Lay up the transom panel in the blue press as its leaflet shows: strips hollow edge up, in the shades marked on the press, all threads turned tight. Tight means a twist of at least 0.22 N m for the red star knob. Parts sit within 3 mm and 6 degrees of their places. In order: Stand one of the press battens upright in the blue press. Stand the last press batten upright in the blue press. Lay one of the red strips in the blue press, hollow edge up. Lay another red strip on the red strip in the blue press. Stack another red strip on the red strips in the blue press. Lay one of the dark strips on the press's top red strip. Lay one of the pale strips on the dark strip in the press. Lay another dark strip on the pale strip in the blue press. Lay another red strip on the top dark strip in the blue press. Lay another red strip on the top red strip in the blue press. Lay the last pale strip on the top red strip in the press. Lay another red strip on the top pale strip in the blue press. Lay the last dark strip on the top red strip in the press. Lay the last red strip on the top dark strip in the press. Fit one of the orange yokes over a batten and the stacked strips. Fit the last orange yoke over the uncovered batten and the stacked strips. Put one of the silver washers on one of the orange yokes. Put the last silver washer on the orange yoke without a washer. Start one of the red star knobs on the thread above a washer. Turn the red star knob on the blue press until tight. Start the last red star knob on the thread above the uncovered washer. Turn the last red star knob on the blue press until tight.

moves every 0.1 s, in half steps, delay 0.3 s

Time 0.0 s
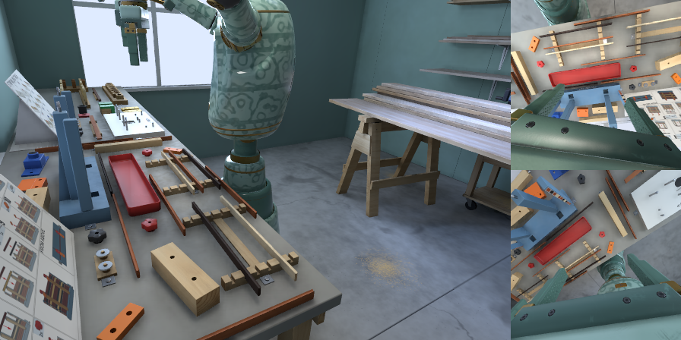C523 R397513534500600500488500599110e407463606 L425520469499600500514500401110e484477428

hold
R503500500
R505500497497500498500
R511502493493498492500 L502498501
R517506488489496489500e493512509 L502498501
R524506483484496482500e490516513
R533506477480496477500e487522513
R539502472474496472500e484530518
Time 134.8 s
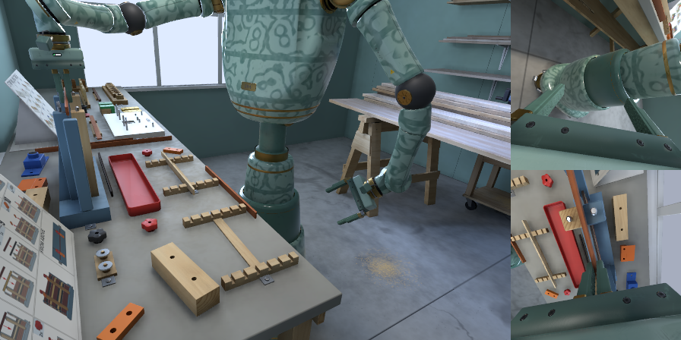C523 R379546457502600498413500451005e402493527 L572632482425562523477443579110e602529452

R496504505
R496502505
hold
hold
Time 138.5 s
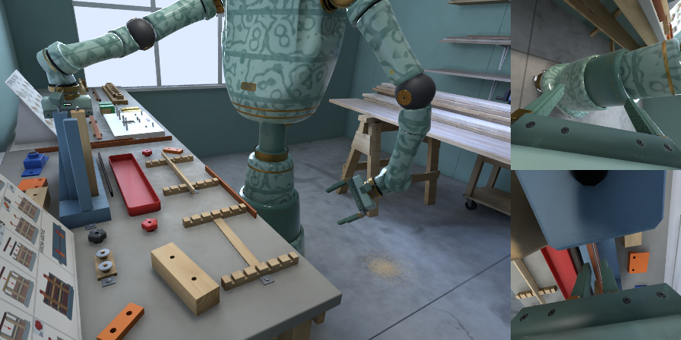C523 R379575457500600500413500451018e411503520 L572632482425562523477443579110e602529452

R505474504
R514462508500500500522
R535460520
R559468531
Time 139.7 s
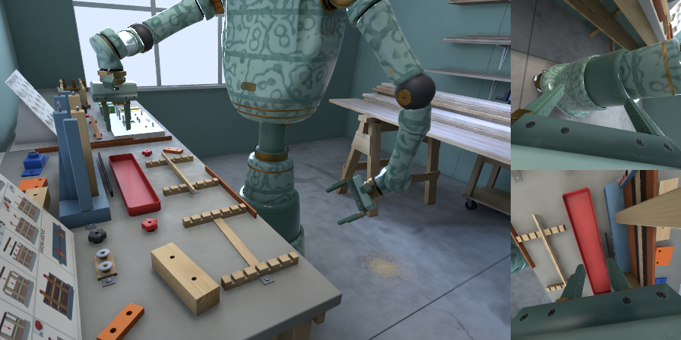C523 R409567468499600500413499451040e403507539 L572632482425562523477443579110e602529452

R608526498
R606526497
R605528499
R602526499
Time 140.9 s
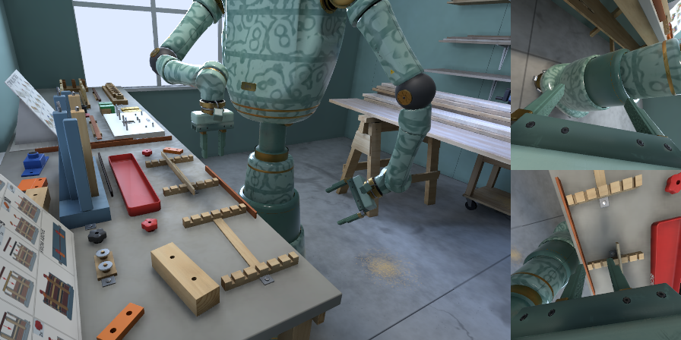C523 R475584467499600501413500451040e427524522 L572632482425562523477443579110e602529452

hold
hold
hold
hold
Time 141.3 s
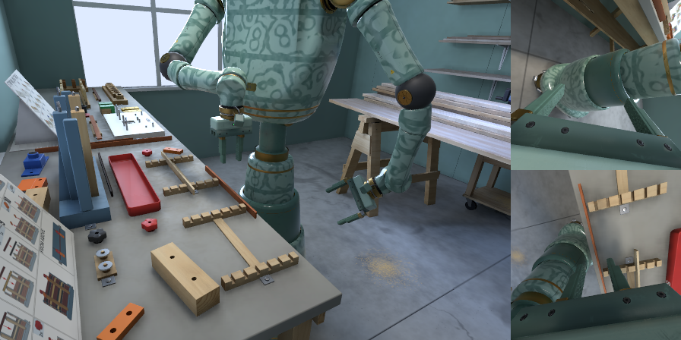C523 R486587467499600500413499450040e436527518 L572632482425562523477443579110e602529452

hold
R500508500500500500478
R502520501
R502540501
R499556502
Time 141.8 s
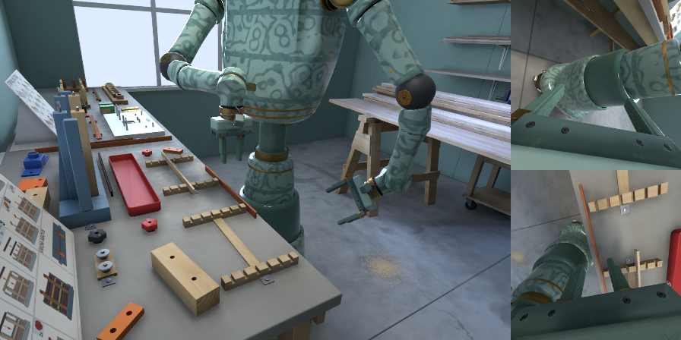C523 R486587467500600500413500450040e436527518 L572632482425562523477443579110e602529452

R499566502500502500500
R502566501
R500558500
R500550500
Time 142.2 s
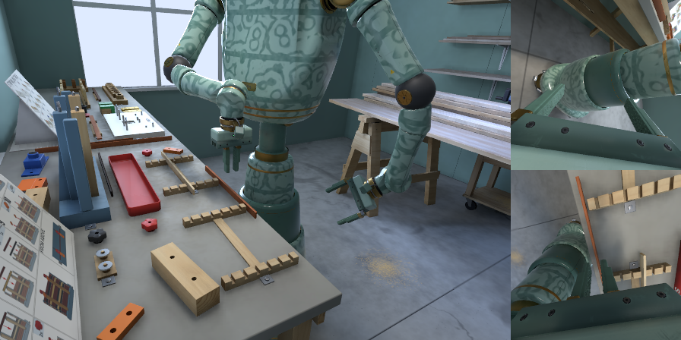C523 R486597467499600501413500450018e438529520 L572632482425562523477443579110e602529452

R500542500
R502536501
R499524502
R499514502
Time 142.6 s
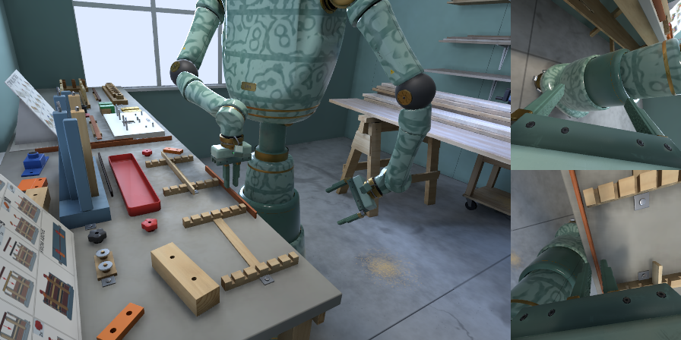C523 R486609467500600501413500451018e443532521 L572632482425562523477443579110e602529452

R500506500
hold
hold
hold
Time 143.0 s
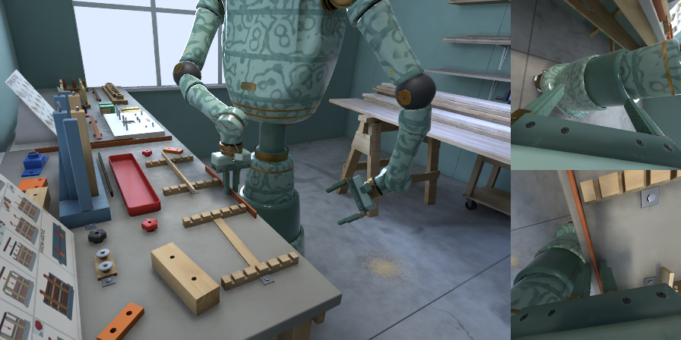C523 R486613467500600501413500451018e446533521 L572632482425562523477443579110e602529452

R500500500500500500482
hold
hold
hold
hold
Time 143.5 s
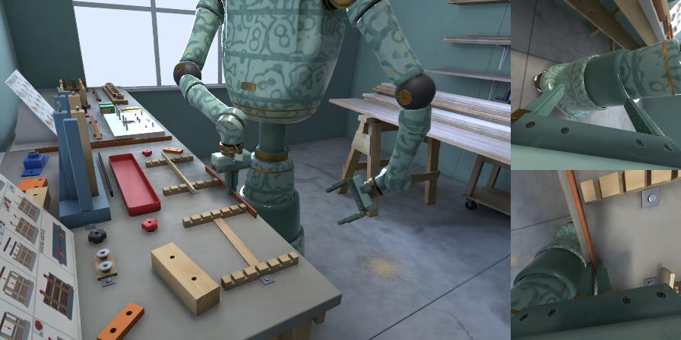C523 R486614467500600500413500451005e446533521 L572632482425562523477443579110e602529452

hold
R499494502
R499486502
R500468500
R497452500
R487442500
R471438498
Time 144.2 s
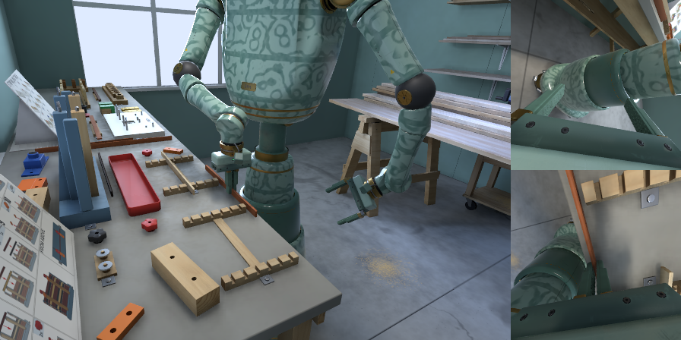C523 R486612467500600500413500451005e445533521 L572632482425562523477443579110e602529452

R446436498
R426438498
R413440498
R408440497
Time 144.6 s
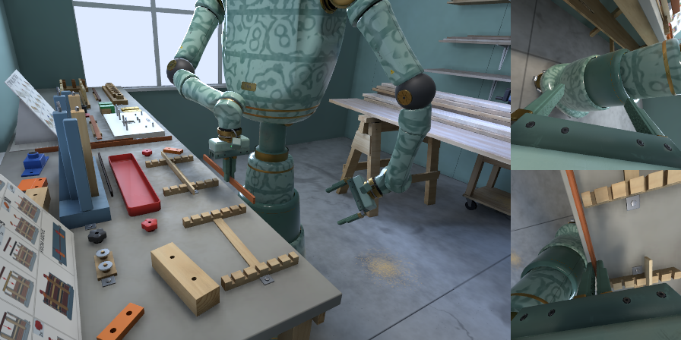C523 R483601467500600500413500451005e439531522 L572632482425562523477443579110e602529452

R407438496
R408440497
R408440497
R408438494
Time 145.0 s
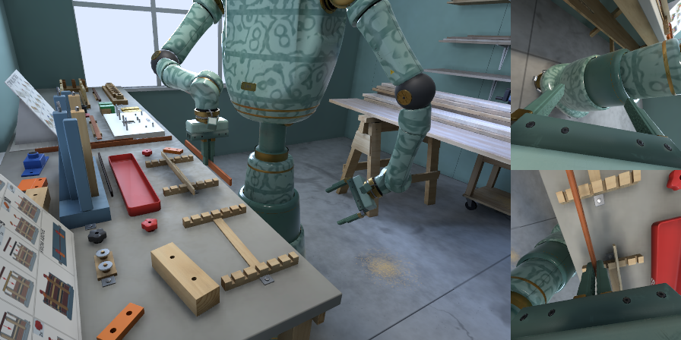C523 R467588466500600500413500451005e426524525 L572632482425562523477443579110e602529452

R409438492
R409438492
R411438494
R412436492
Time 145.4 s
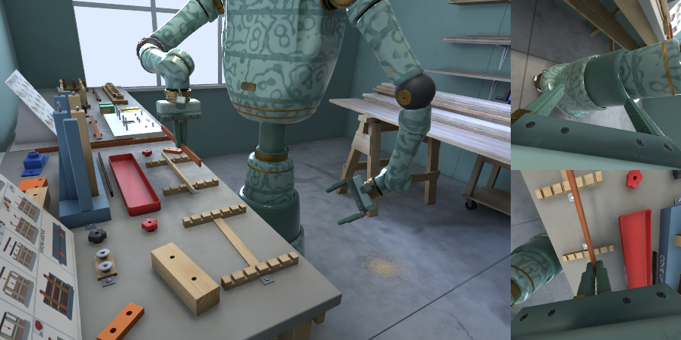C523 R448575465500600500413500451005e414516529 L572632482425562523477443579110e602529452

R412436492
R411436491
R412438492
R411438494
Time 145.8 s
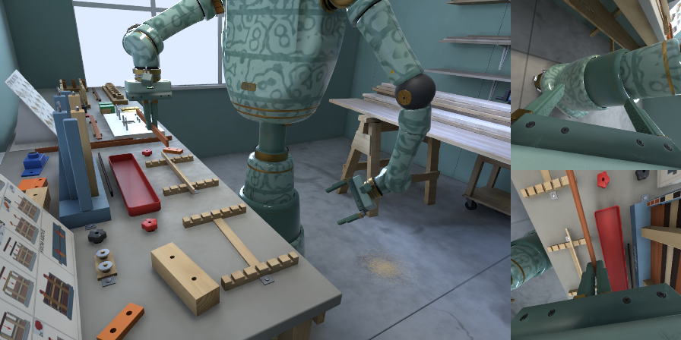C523 R429562463500600500413500451005e406506532 L572632482425562523477443579110e602529452

R409436492
R409438492
R409450490
R407462488
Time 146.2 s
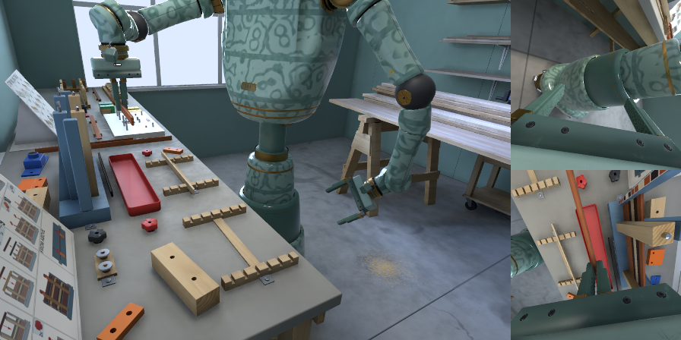C523 R410549461500600500413500451005e401497533 L572632482425562523477443579110e602529452

R411480487
R424500486497500500500
R451522487496500499500
R478534493493500499500
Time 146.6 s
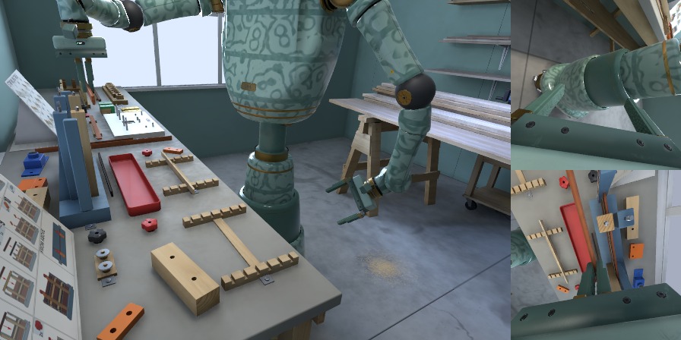C523 R390538459501600501413501451005e399489530 L572632482425562523477443579110e602529452

R494534495
R499530502497500500500
R500522503
R498516506
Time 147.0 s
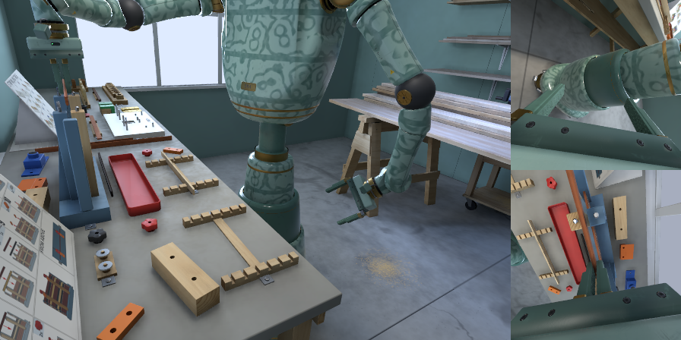C523 R379541456502600498413501451005e401490526 L572632482425562523477443579110e602529452

R498514506502502501500
R498514506503500502500
R498512503505500504500
R496510505505500504500
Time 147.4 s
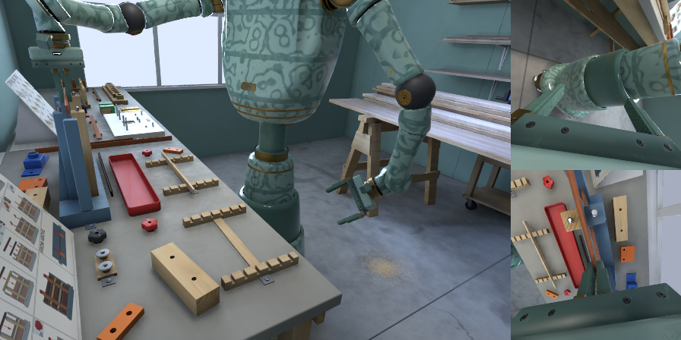C523 R379545457502600497413500451005e402492527 L572632482425562523477443579110e602529452

R496510505
R496508505504500501500
R496502505
hold
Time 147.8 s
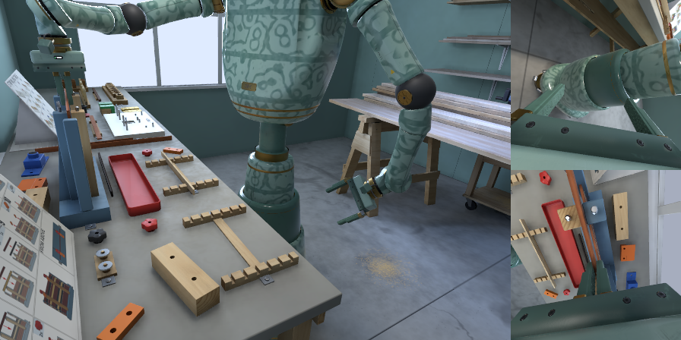C523 R379548457500600499413500451005e402493526 L572632482425562523477443579110e602529452

hold
hold
R498502503
R499508502
R500520500
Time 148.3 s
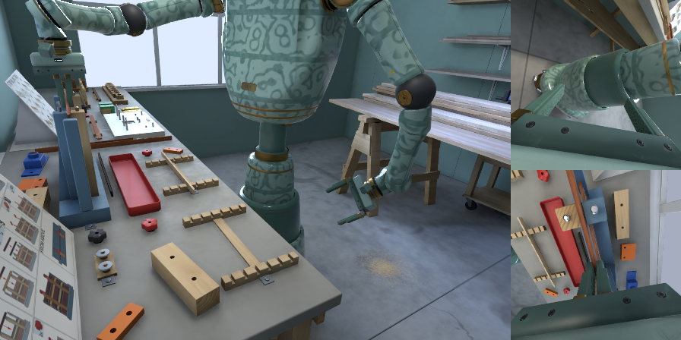C523 R379549457500600501413501451005e403493525 L572632482425562523477443579110e602529452

R500548500
R500574500
R500584500
R500576500
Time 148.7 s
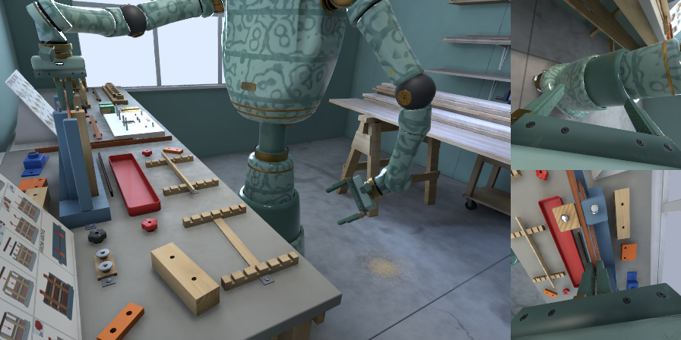C523 R379551457500600501413501451005e403494525 L572632482425562523477443579110e602529452

R502552501
R502532501
R500518500
R500512500
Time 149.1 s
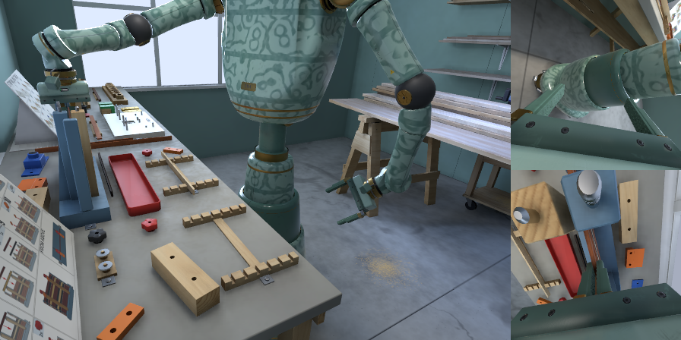C523 R379568457500600501413501451005e407500522 L572632482425562523477443579110e602529452

hold
hold
hold
R498500499500500500500
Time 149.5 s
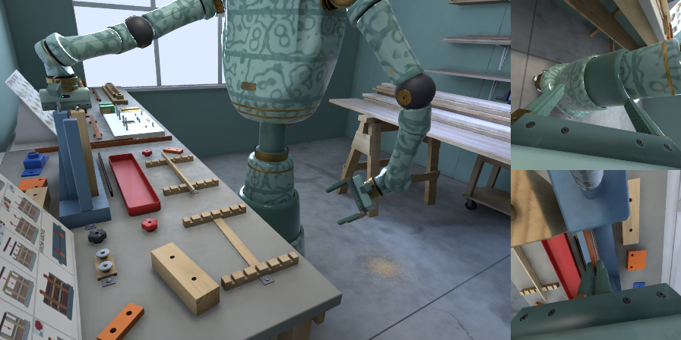C523 R379570457500600500413500451005e409502522 L572632482425562523477443579110e602529452

hold
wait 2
R500500500
hold
hold
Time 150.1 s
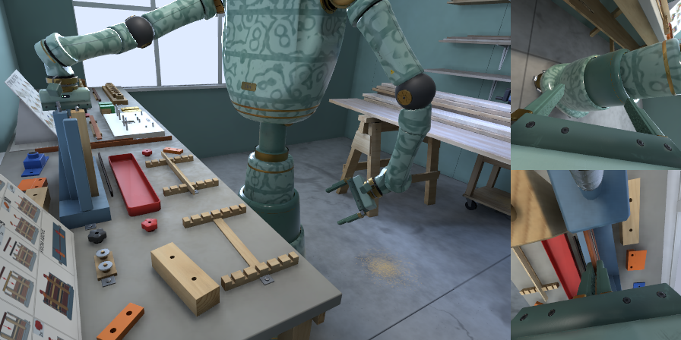C523 R379570457500600500413500451005e409502522 L572632482425562523477443579110e602529452

hold
R500500500500500500513
hold
hold
hold
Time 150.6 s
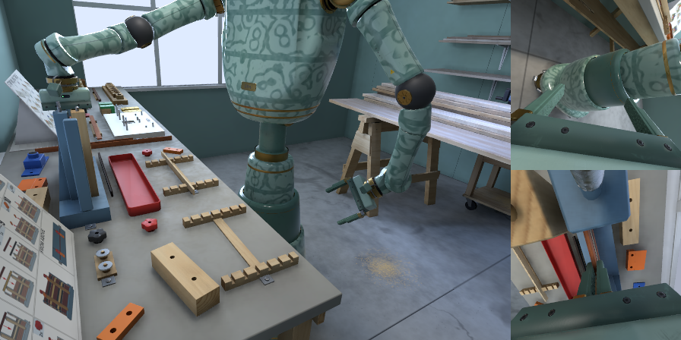C523 R379570457500600500413500451005e408502522 L572632482425562523477443579110e602529452

hold
hold
R500498500
R502492501
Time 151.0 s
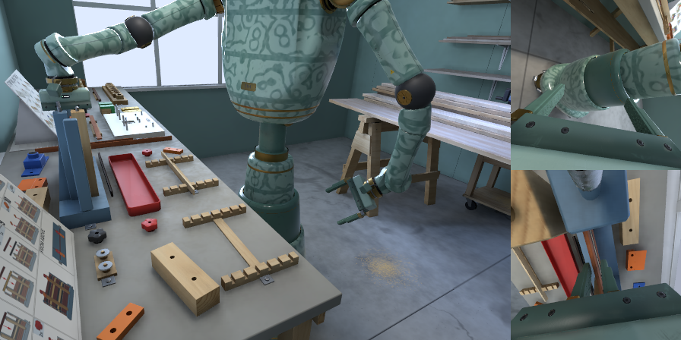C523 R379570457500600500413500451018e408502522 L572632482425562523477443579110e602529452

R505476504
R512460507500500500522
R532458517
R555466530
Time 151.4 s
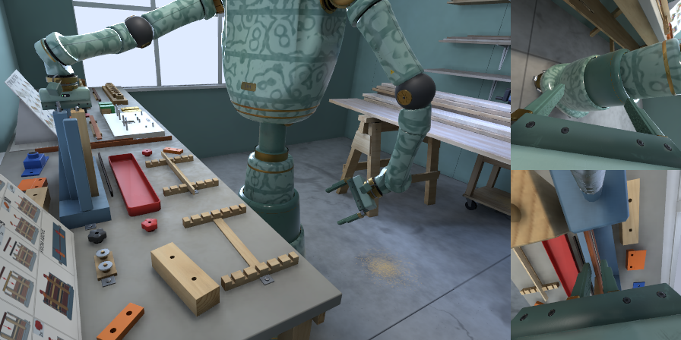C523 R379569457500600500413500451018e408502522 L572632482425562523477443579110e602529452

R575478544
R586488549
R590506550
R589522549
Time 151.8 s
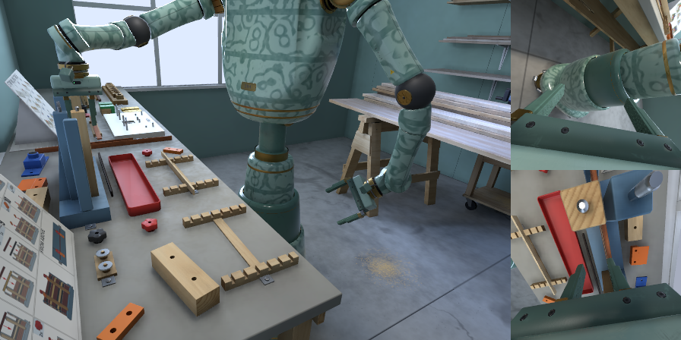C523 R387561462499600500413499451040e404502531 L572632482425562523477443579110e602529452

R587536545
R585546547
R585548547
R584548545
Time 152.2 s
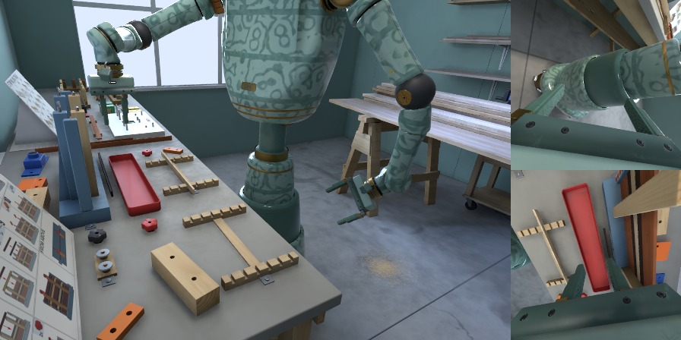C523 R406564472499600500413499451040e401504543 L572632482425562523477443579110e602529452

R585548544
R585548544
R579544542
R568538536
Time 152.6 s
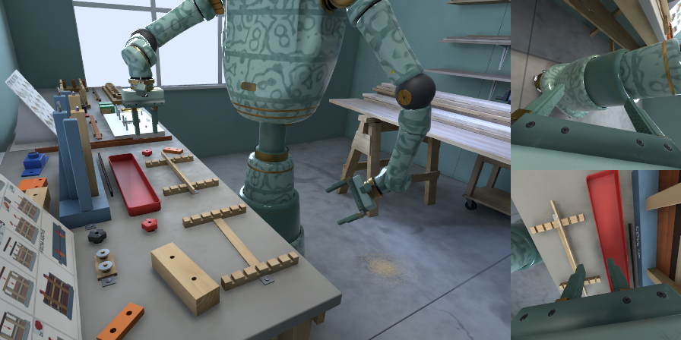C523 R423574482500600500413500451040e403510550 L572632482425562523477443579110e602529452

R547526524
R526514515
hold
R502500501
